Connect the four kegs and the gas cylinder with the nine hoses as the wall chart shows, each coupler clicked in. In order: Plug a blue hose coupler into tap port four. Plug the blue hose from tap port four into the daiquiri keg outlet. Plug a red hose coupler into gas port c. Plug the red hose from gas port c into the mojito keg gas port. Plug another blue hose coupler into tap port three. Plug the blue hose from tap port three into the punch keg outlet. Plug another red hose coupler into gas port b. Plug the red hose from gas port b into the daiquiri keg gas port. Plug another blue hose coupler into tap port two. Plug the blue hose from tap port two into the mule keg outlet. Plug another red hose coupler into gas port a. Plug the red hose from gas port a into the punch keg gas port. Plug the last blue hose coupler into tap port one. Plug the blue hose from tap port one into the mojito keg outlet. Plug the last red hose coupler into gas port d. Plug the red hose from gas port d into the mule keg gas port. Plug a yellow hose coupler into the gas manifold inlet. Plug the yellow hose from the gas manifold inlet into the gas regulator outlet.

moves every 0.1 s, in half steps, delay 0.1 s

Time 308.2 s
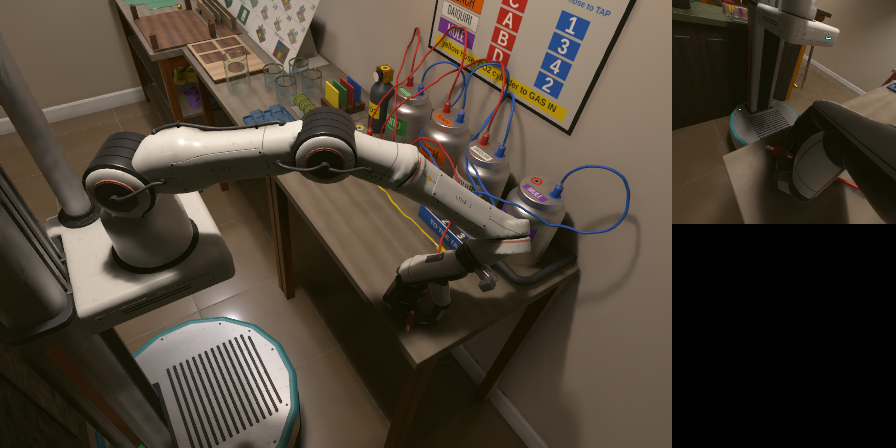C546 R548715383487594468407500537001t525549653i526581655m509562600r486557589l470557580e499606398

Rm500500496r500501496l501501497
Ri503485492m500500496r500501496l500501497
R497498500m500500496r500501496l500501497
R497494500m500500496r500501496l500501497
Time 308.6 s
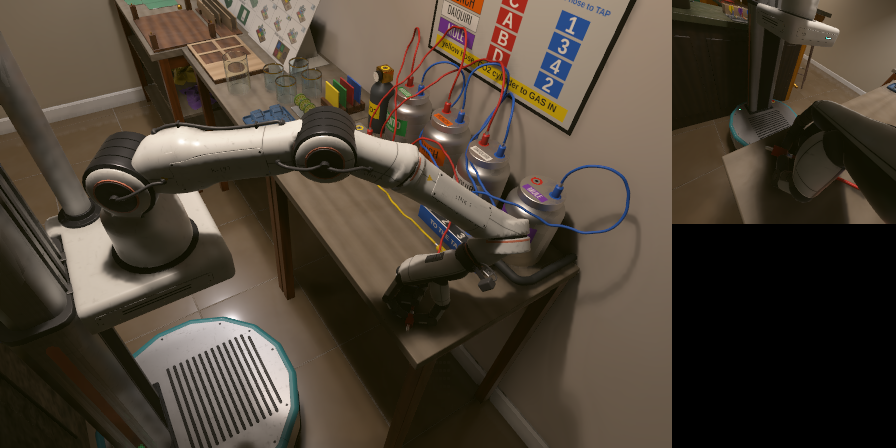C546 R548715383487594468407500537001t525550653i527581656m509562594r486558584l470558576e499606398

R497486500t502514494i502486493m500500496r500501496l500501497
R497476500t501510496i501490495m500501496r500501496l500501497
R497468500t501506498i500494497r499501497
R498462501m500502498r499502498
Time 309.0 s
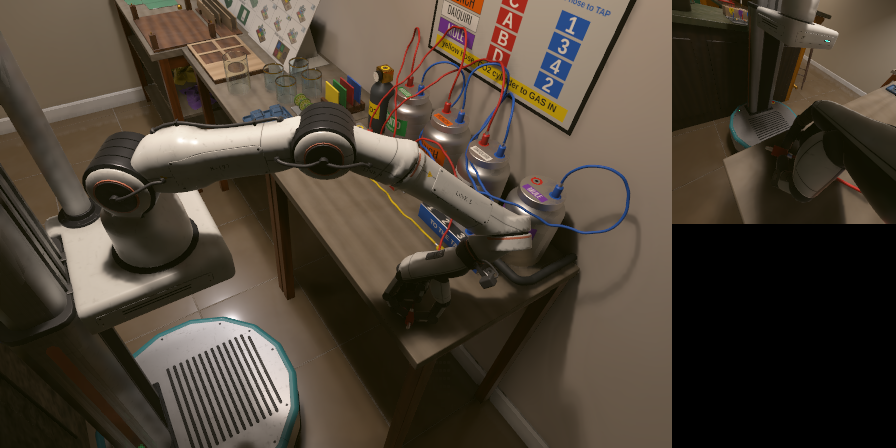C546 R547711383487594468407500537001t525549654i526581656m509563589r486559580l469559572e498602398

R498468501
hold
R497496500r500501500
hold
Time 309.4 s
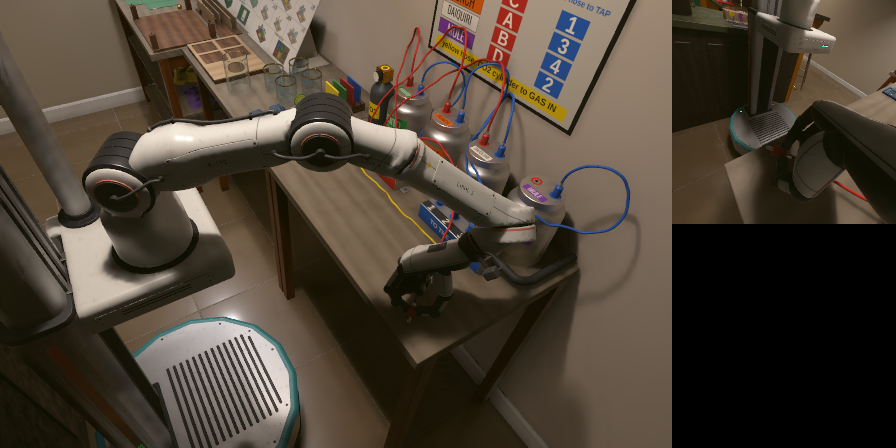C546 R548707383487594468407500537002t525549654i526582656m509564588r486561579l469559572e497600398

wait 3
R497498500
hold
hold
R497498500
R497492500502500499500
R498464501509508492500
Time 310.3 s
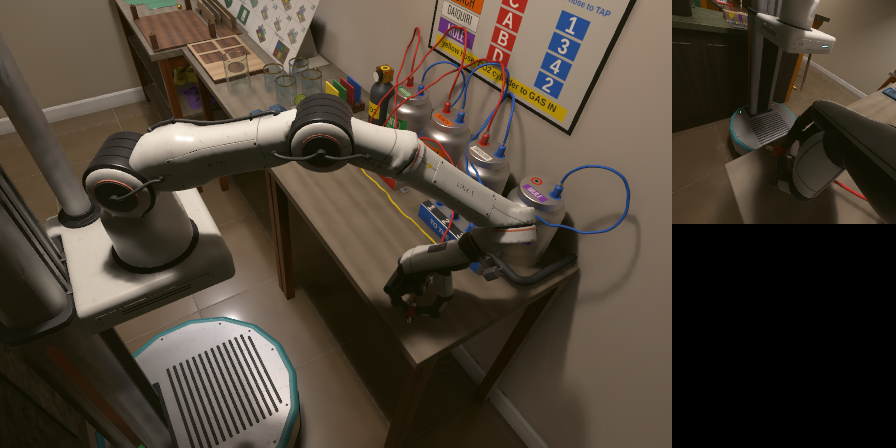C546 R547707383487594468407500537003t525549654i526582656m509564588r486561579l469559572e497599398

R503432503522516485500t501507497i501492496
R512398508534526475500
R520382515542532466500t501509496i502490495
R530376525547534460500t501511496i502489494
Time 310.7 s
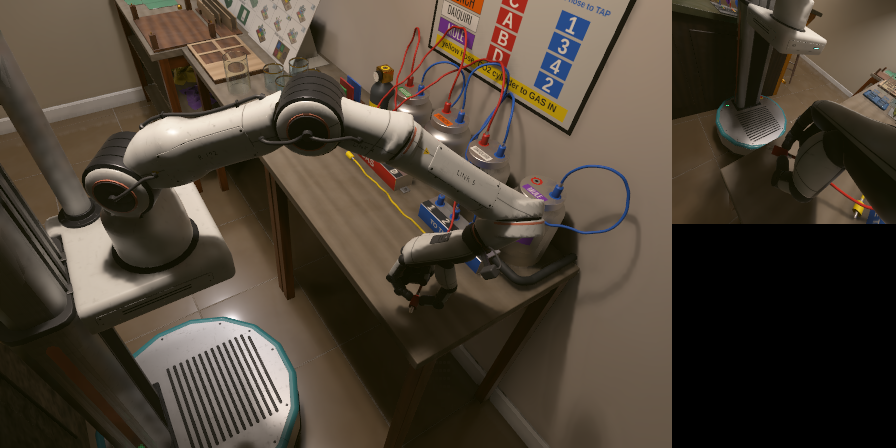C546 R550692386498599486414505550002t525549654i526582656m509564588r486561579l469559572e488579391

R536384532547534457500t502513495i503487493
R544394539547534457500t502514494i503486492
R545398541546532455500t502516493i503484491
R545398541542532453500
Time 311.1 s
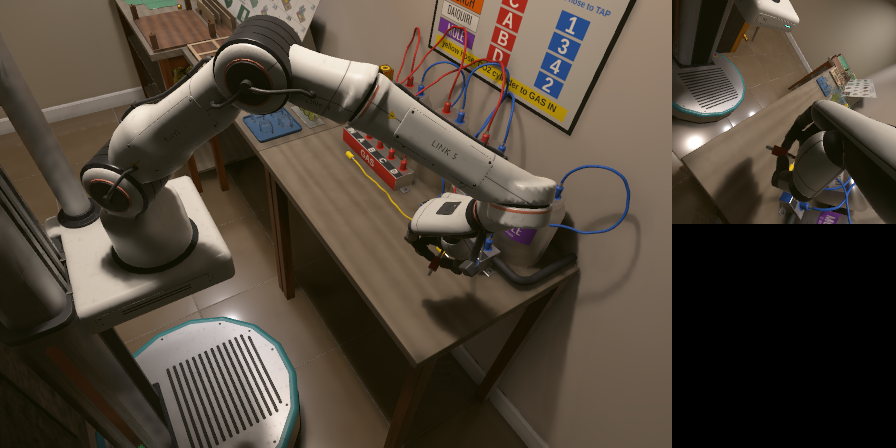C546 R560668395530594515432510572002t525550654i526581656m509564588r486561579l469559572e472561385

R548396544539536453500t502517493i503483491
R550400547536536453500
R556406550532534454500
R566422560527530457500
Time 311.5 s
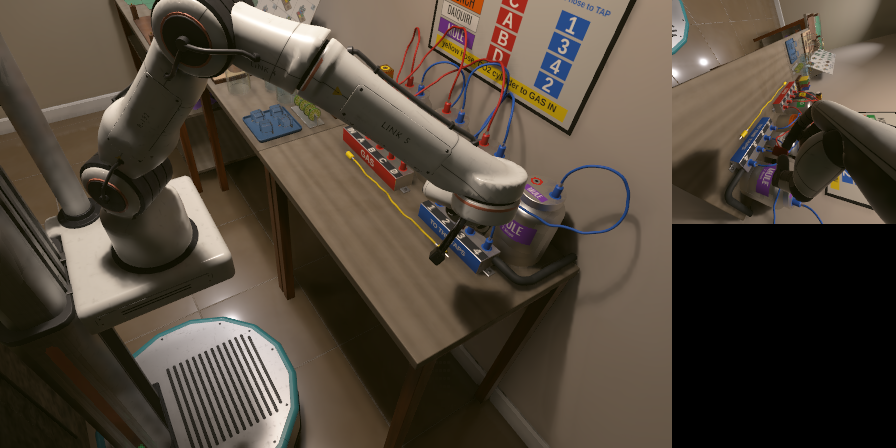C546 R573646405565572525456508590001t524550654i526581656m509564588r486561579l469559572e458550387

R576440569523528461500
R585462578519526467500
R589476582517524471500
R590492584513522474500
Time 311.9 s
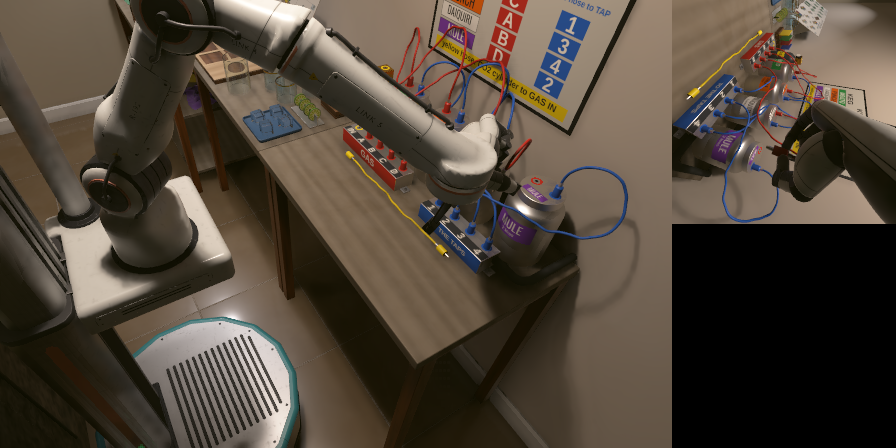C546 R592634420585550519477502597001t524550654i526581656m509564588r486561579l469559572e459549392

R592498585508522478500
R593504587508520481500
R590506584506516482500
R576506572504512486500
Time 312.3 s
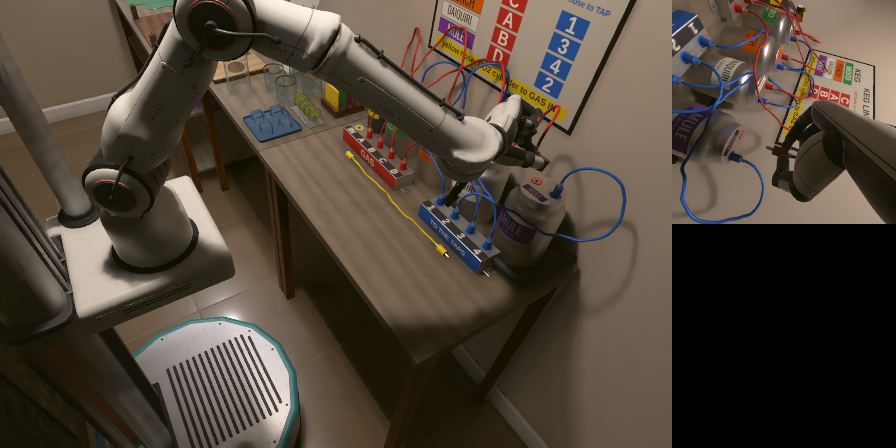C546 R613633437593537508492498600001t524550654i526581656m509564588r486561579l469559572e470557400

R556502557503508487500
R528498531
R509498511
hold
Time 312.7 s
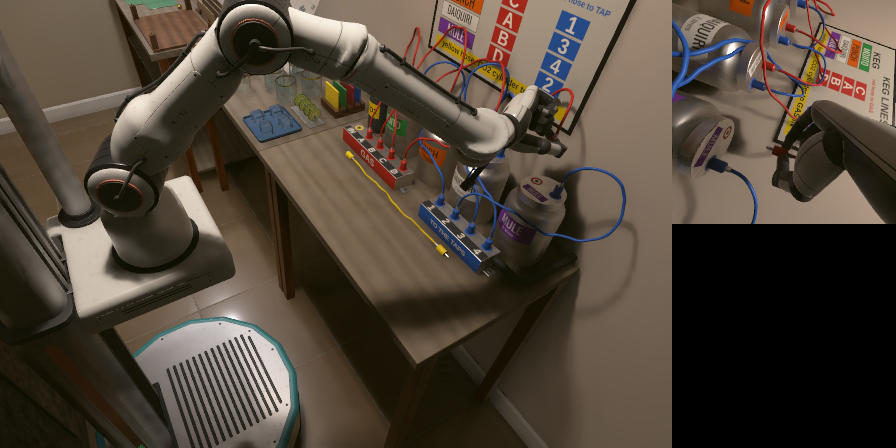C546 R624634447595531503497497600001t524550654i526581656m509564588r486561579l469559572e475562404

R497498500t503512495i503486493
Rt502508497i502491496m500500499r499501498l500501499
R498504501t501506498i501492496r500501499
R499530498501500502500t501506498i501492496
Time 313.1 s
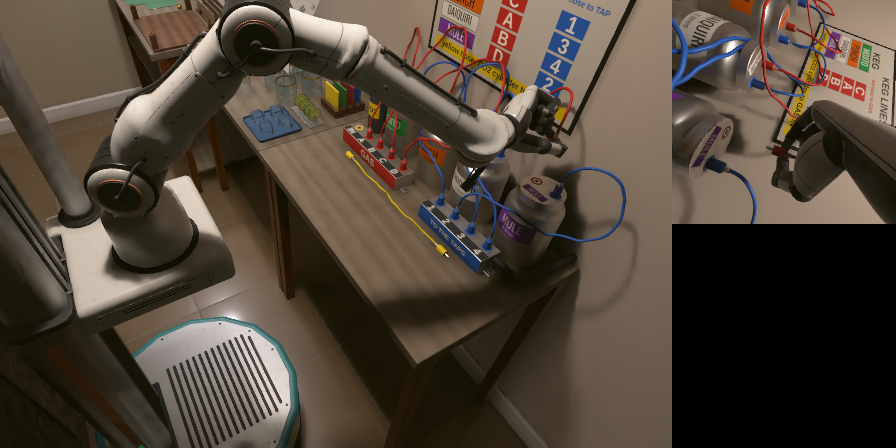C546 R624634447595531504497497600002t525550654i526582657m509564588r485561579l469560571e475562404

R500560497503502503500m500500501l501499501
R500578497504502505500t501507497
R499576498502502506500t501507498i501493497
R499552498r499500500
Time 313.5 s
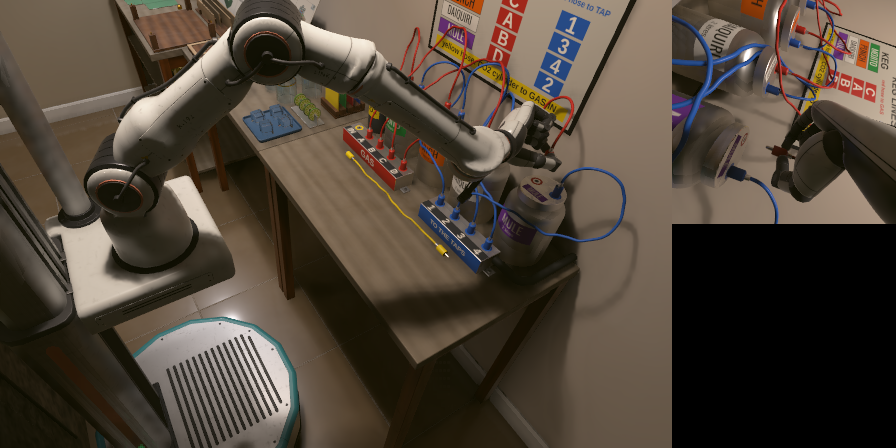C546 R625648446594534503498495600003t525549654i526581657m509564589r486562579l469559572e481568405

R497524500i501492496
R497510500t502509496i502491495
R497510500t501506497i501493496
R497510500
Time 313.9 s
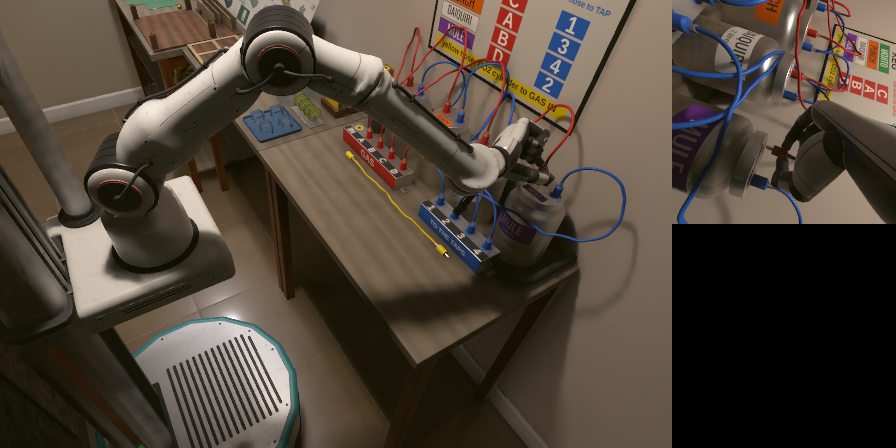C546 R625654446594534503499495600003t525549654i526581657m509564589r485561579l469559572e482570405

R497510500i501493497
hold
Rt502508497i502492496
Rt502510497i502491496
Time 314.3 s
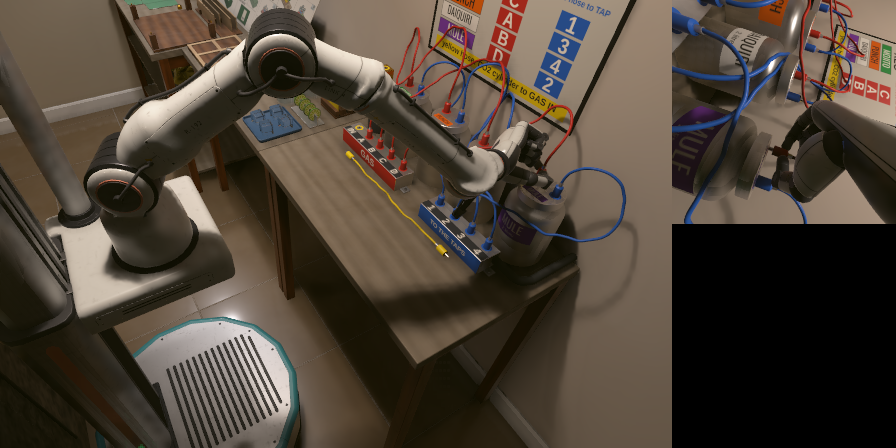C546 R625655446594534503499495600003t524549654i526581657m509564589r485561579l469559572e483571405

Rt502511496i502489495
Rt502514495i502486493
R497506500t503516493i503484491
R497508500
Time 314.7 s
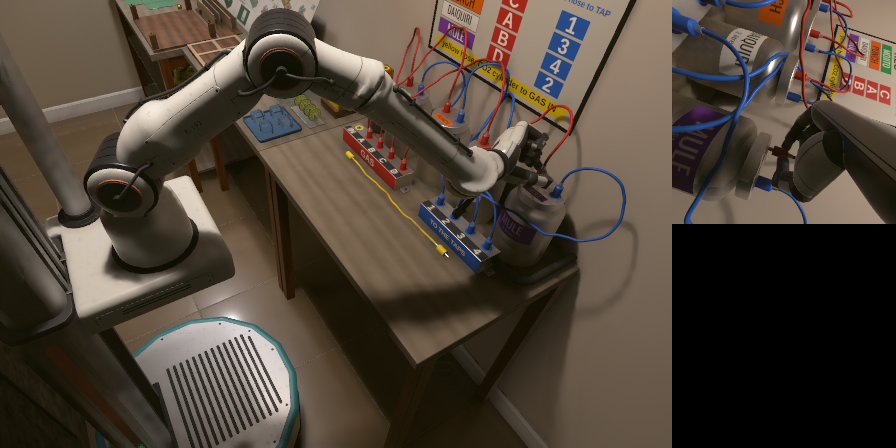C546 R625655446594535503499495600002t524549654i526581657m509564589r485561579l469559572e483571405

R499510498t504517493i504483491
R499510498i503483491
R497516497
R496522495
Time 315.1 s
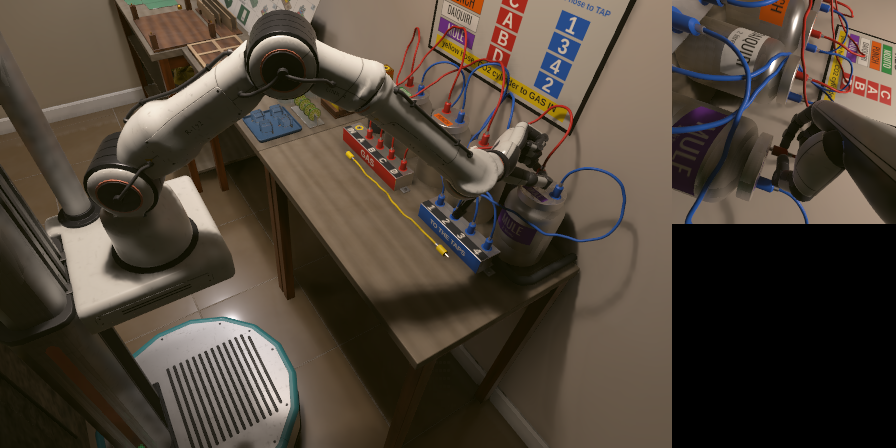C546 R625656447594534503498495600001t525550654i529581657m509564589r485561579l469559572e483572405

R496524495
R496526495
R498530494
R498532494t503516493
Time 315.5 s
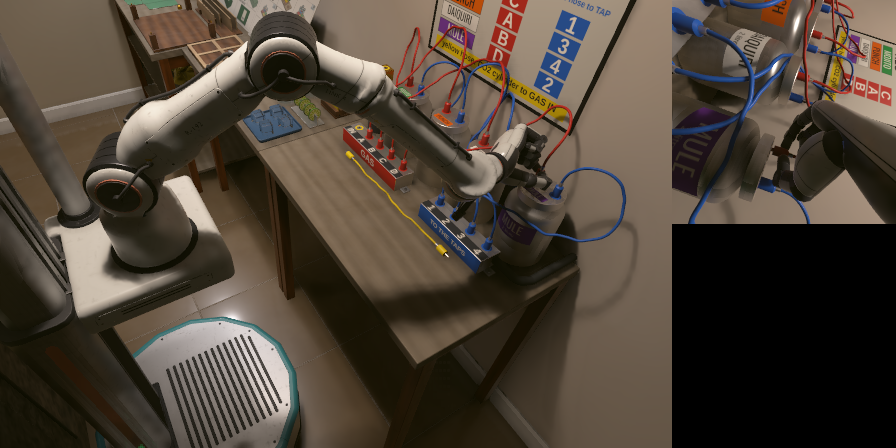C546 R625657446594534503498495600001t524551654i527582657m509564589r485561579l469559572e484573405

hold
R499524496
hold
hold
R499510498t503512495i501487493
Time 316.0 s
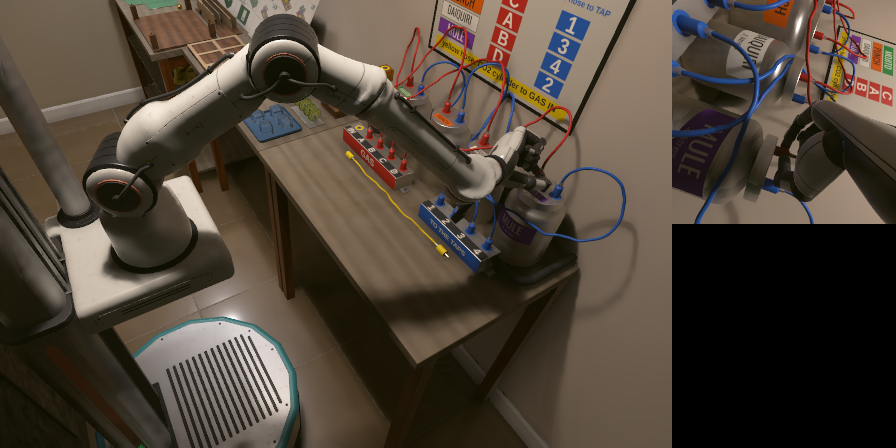C546 R625658446594534504498494600001t522551653i527582657m509564589r485561579l469559572e484573405

R498500501t501504499i500495498
R497498503t500499500i501500500l500500501
R491496502t500499500i501501500l500500501
R477494500t500499500i500502500l501500500
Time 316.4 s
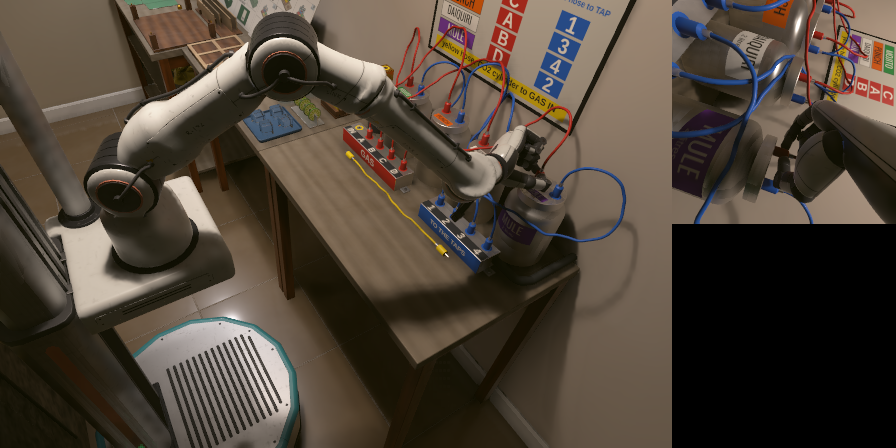C546 R624658446594535503499495600004t522548654i528583657m509564589r485561579l468559572e483572405

R462492494t500499499i499502499l501500500
R443488471t501495500i499507500m500499503r500499502l501499501
R429488444i498507500m500499508r500500505l500500504
R421486430t502496501m500499508r500498505l501499505
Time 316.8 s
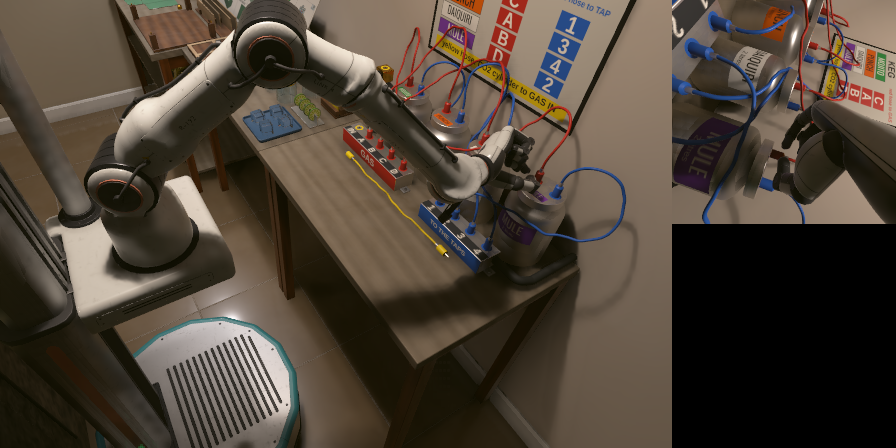C546 R613656441594534503499495600010t522545654i526589657m509563592r485561581l468559574e477564402

R421486430m500500509r500497509l501497508
R422488432m500500508r500498506
R422488432t501499500m500499507r500501505l500500504
R422488432i499500500r500500503l501500502
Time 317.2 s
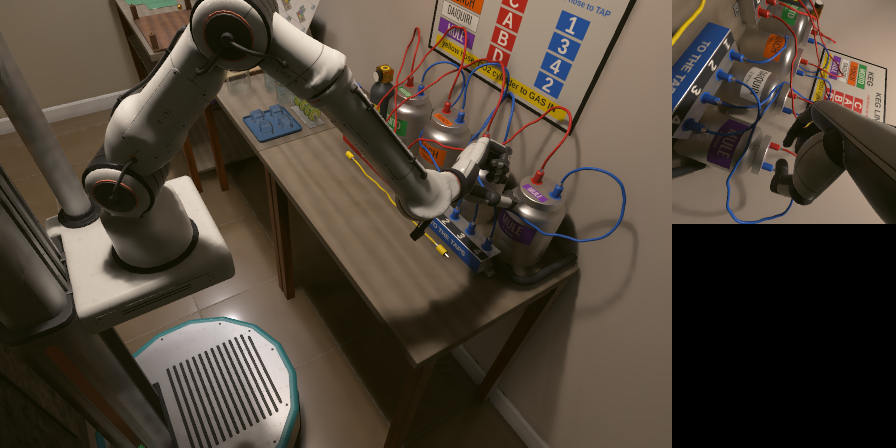C546 R596654426594534504498495600013t524543655i525591657m509562603r485559590l469556582e467555396

R421488430l501500502
R419488431m500500501r500499502l501499502
R421488430r500499502
R422488432
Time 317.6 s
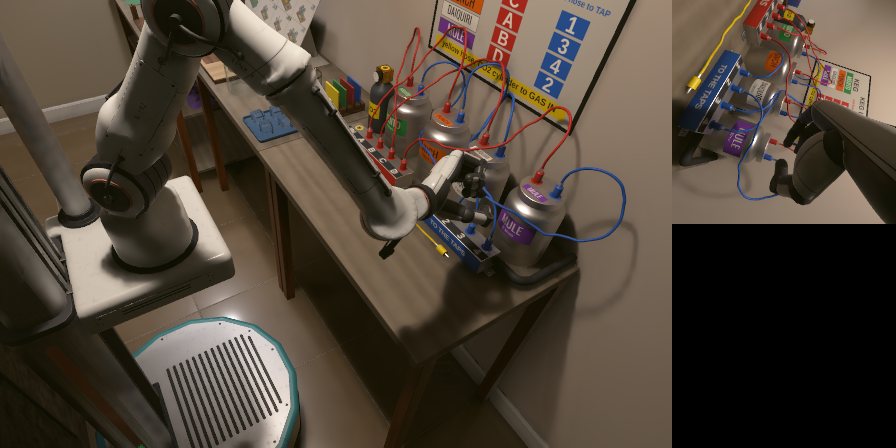C546 R579651412594534504498495600013t524542654i524591657m509562605r486558593l469556584e456548390

R429488437l501500501
R454494462
R483498485
hold
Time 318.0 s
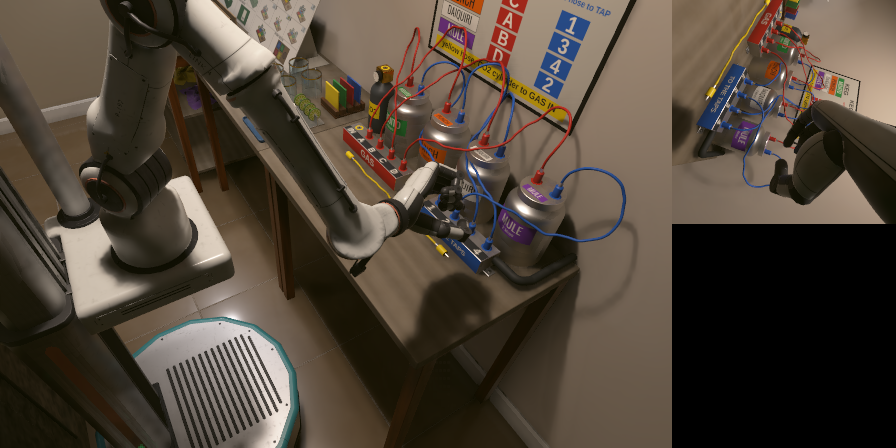C546 R569650403594534504498495600013t524542654i524591657m509562605r486557593l470556585e450545388

hold
hold
R497498500
R495484504504504499500
R491456515512510496500
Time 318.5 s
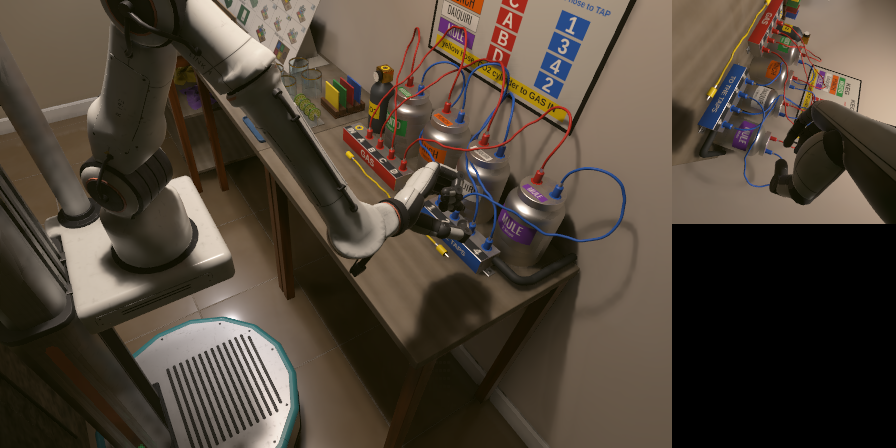C546 R569650403594535503499495600013t524542654i524591657m509562605r486557594l470556585e449544388

R480444539520516497500
R463456568528518500500
R454476586532518505500
R451498589533516509500
